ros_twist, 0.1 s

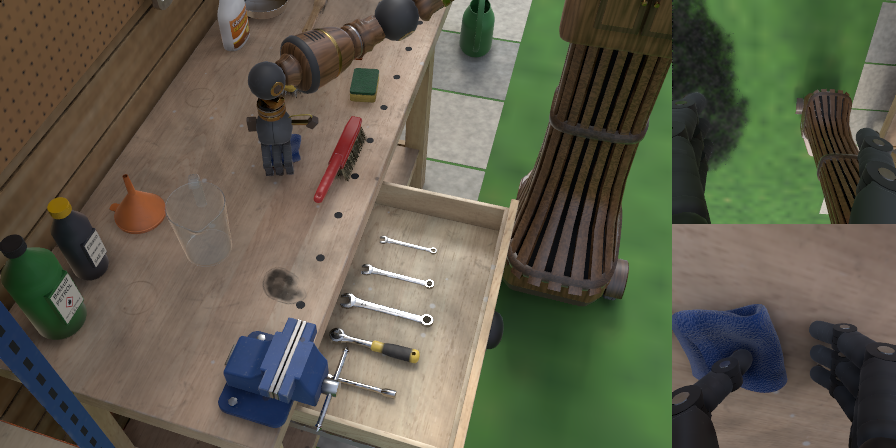R 517 -701 192, -2 0 -100, 93 35 -1, 52, tips 0 -38 145, 23 31 147, 0 31 147, -23 31 146. L 435 370 454, 0 0 -100, 0 -100 0, 126, tips 0 76 145, 23 -74 147, 0 -74 147, -23 -74 147. Camera 1518 -173 1350, -58 -23 -78, -32 95 -5

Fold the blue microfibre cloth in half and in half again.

right_twist: {linear: {x: 0.004, y: 0.002, z: 0.000}, angular: {x: 0.00, y: 0.00, z: 0.00}}
right_gripper: {position: 0.051}
right_thumb: {thumb_x: 0.000, thumb_y: 0.032, thumb_z: 0.001}
right_index: {index_x: 0.000, index_y: 0.000, index_z: 0.000}
right_middle: {middle_x: 0.000, middle_y: 0.000, middle_z: 0.000}
right_ring: {ring_x: 0.000, ring_y: 0.000, ring_z: 0.000}
left_twist: {linear: {x: 0.000, y: 0.003, z: 0.000}, angular: {x: 0.00, y: 0.00, z: 0.00}}
left_gripper: {position: 0.126}
left_thumb: {thumb_x: 0.000, thumb_y: 0.000, thumb_z: 0.000}
left_index: {index_x: 0.000, index_y: 0.000, index_z: 0.000}
left_middle: {middle_x: 0.000, middle_y: 0.000, middle_z: 0.000}
left_ring: {ring_x: 0.000, ring_y: 0.000, ring_z: 0.000}
